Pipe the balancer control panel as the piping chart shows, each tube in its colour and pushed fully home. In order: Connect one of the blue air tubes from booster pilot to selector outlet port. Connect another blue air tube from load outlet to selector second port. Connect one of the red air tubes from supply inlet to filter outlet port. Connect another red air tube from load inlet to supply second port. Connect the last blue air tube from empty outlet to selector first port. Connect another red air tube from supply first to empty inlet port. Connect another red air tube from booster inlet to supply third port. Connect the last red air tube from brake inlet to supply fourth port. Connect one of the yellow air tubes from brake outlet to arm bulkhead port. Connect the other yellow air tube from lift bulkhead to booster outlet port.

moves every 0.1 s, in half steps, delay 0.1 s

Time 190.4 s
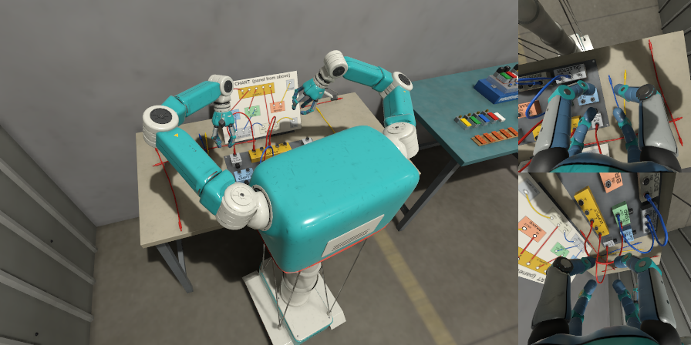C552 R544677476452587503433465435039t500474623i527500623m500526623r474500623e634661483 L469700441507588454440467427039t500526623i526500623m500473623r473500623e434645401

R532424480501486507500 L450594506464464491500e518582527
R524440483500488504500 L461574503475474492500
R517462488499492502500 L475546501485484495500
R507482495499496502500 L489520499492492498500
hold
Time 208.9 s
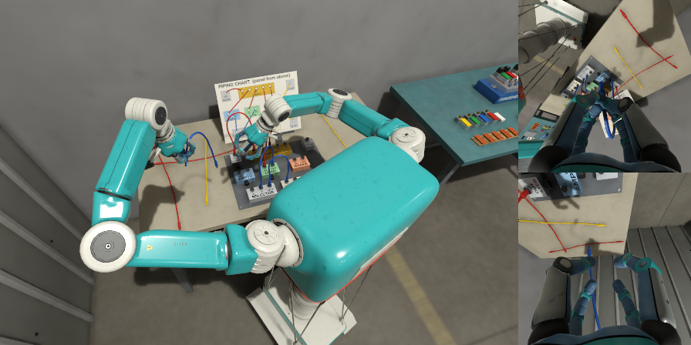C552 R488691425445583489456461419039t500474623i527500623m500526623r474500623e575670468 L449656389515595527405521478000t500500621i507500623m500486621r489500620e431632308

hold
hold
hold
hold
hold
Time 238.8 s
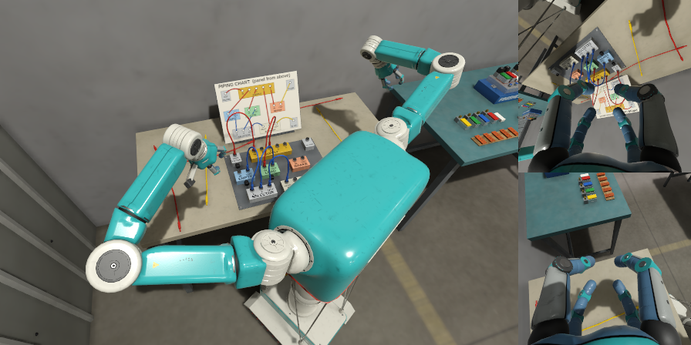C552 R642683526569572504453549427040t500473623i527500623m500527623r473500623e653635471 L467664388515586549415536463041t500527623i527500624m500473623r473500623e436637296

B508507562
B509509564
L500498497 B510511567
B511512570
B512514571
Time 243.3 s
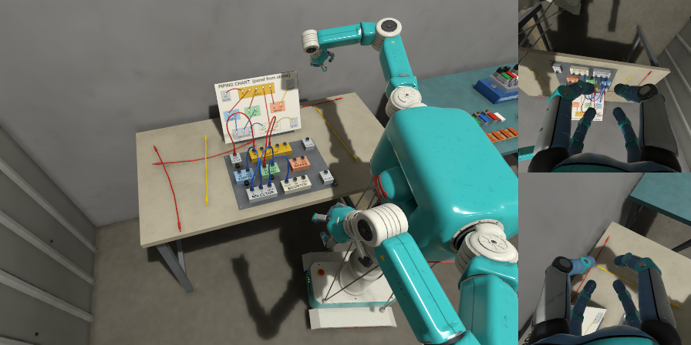C552 R576683558546572552519549415040t500473623i527500623m500527623r473500623e622635527 L549664337475586545466536413041t500527623i527500624m500473623r473500623e592637250

hold
hold
hold
hold
hold
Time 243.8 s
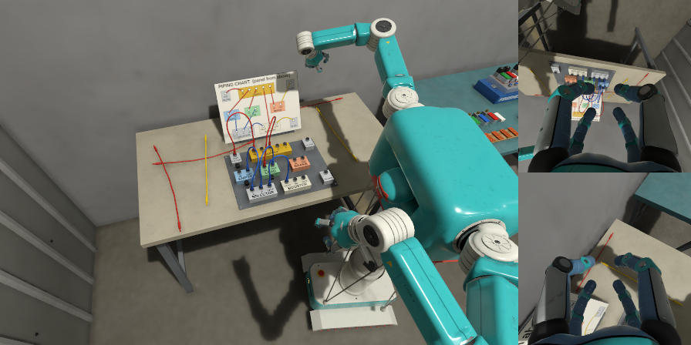C552 R572683557545572553520549415040t500473623i527500623m500527623r473500623e619635527 L549664336475586545467536413041t500527623i527500624m500473623r473500623e595637249

hold
hold
hold
R521512515500506500500 B500500500
R538528535500512500500
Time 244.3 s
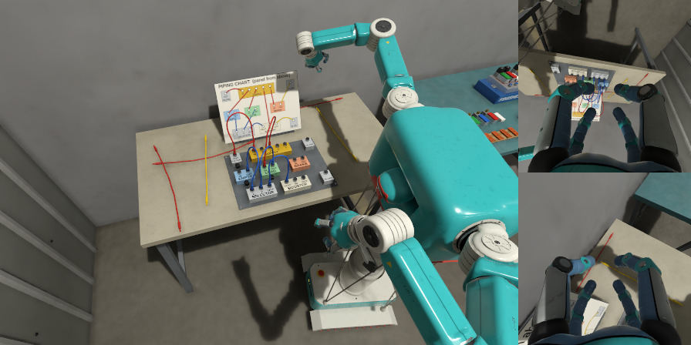C552 R573684558546572552519549415040t500473623i527500623m500527623r473500623e619635527 L549664335475586545467536413041t500527623i527500624m500473623r473500623e594637249

R551544552500518500500
R566552560500522502500
R576554565500522502500 L510496499
R572556565500522500500
R566556564500522500500
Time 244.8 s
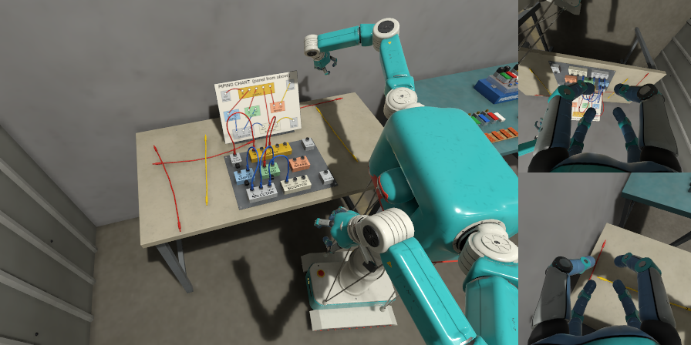C552 R591698574555572542502549413040t500473623i527500623m500527623r473500623e624635527 L549664335475586545467536413041t500527623i527500624m500473623r473500623e594637249

R568556565500522502500 L498498500
R574556567500522502500
R578556567500524500500
R576556565500524500500 L500498502
R568554563500522502500 L498498502
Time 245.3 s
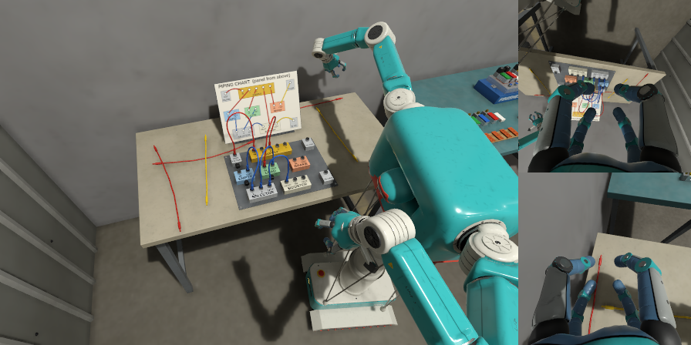C552 R610714591563572529483549414040t500473623i527500623m500527623r473500623e618641528 L549664335475586545467536413041t500527623i527500624m500473623r473500623e595637249

R553542550500516502500
R538526535502510500500
R521512517502506500500
hold
hold
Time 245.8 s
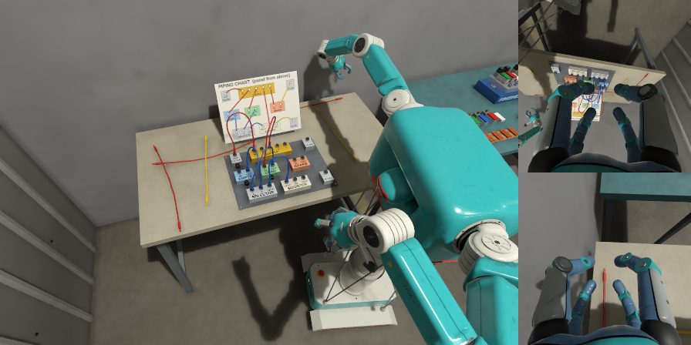C552 R618721599565573523475549416040t500473623i527500623m500527623r473500623e612649529 L549664335475586545467536413041t500527623i527500624m500473623r473500623e595637249

hold
hold
hold
R502498500
R504498500
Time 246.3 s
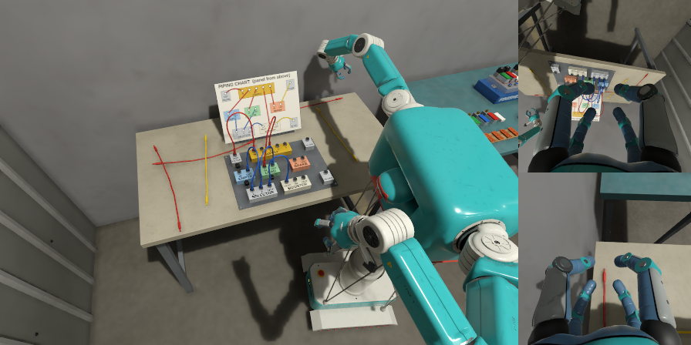C552 R618721599565573523475549416040t500473623i527500623m500527623r473500623e612649529 L549664335475586545467536413041t500527623i527500624m500473623r473500623e595637249

hold
hold
hold
R500502500 L500502500e496512500
R500512500e502518500 L500512502e488534501
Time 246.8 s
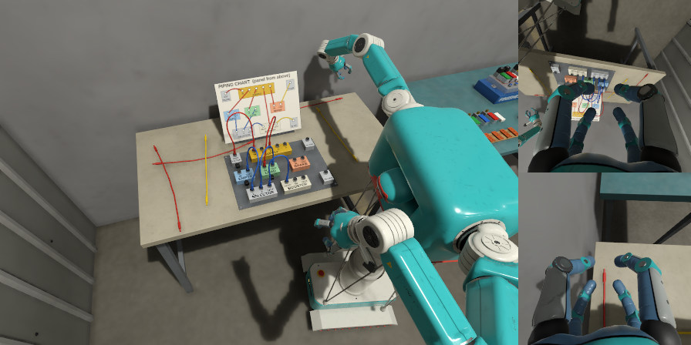C552 R618721599565573523475549417040t500473623i527500623m500527623r473500623e612649529 L549665335475586545467536413041t500527623i527500624m500473623r473500623e594638249

R502528498e508534503 L502528502e484556503
R502540498e510548503 L502540500e484572503
R502550500e508556503 L502550500e484578501
R502558500e504562504 L500558500e486580501
R500554500e504558502 L500554500e488572501
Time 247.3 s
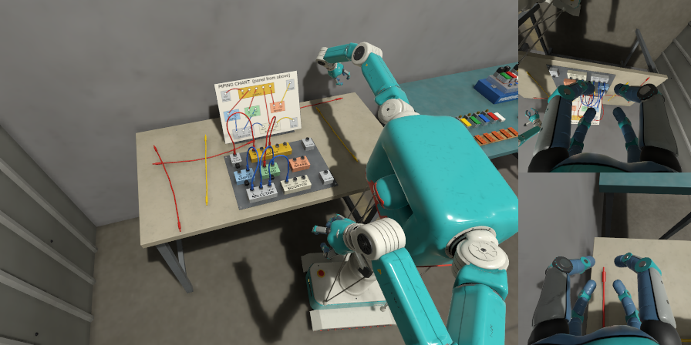C552 R619734599565572523475549416040t500473623i527500623m500527623r473500623e614662530 L549677336475586545467536413041t500527623i527500624m500473623r473500623e590657250

R500544500e504552502 L502546500e490564503
R502538500e504546500 L502540500e490560503
R502542500e504548500 L502542500e490562503
R502544500e504550502 L500542500e488562505
R502536500e504544500 L500534500e485558507
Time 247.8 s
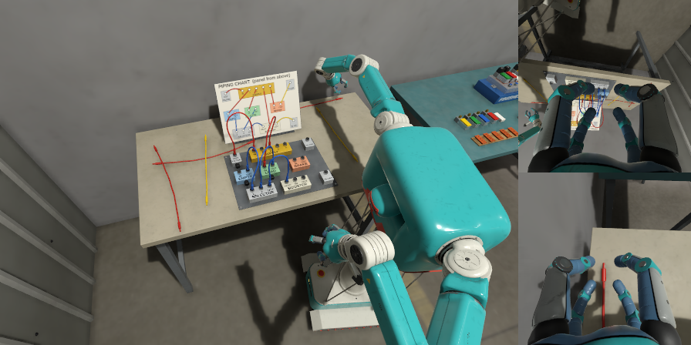C552 R618746599565572523475549416040t500473623i527500623m500527623r473500623e615675530 L549689336475586545468536413041t500527623i527500624m500473623r473500623e588674251

R502520500e506530500 L502520500e486544505
Le492526503
R502498500
hold
R500502500498500500500
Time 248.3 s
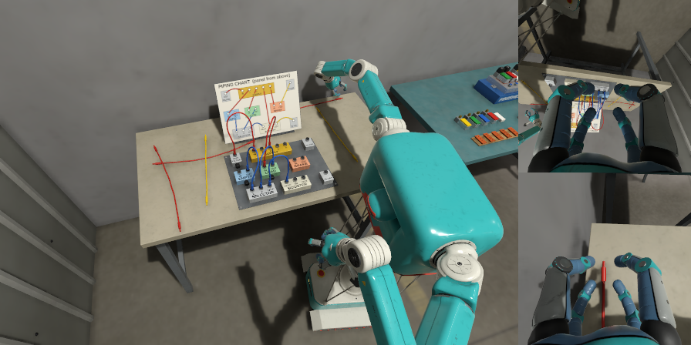C552 R618749599565573523475549416040t500473623i527500623m500527623r473500623e616678530 L549692335475586545467536413041t500527623i527500624m500473623r473500623e586680252

R500500500
R502506500t500501500i498500500m500498500r501500500
R504522500t500510497i485500495m500486495r514500495
R506542502t500502500i498500500m500498500r502500500
R506562504t500511496i484500493m500485494r515500494
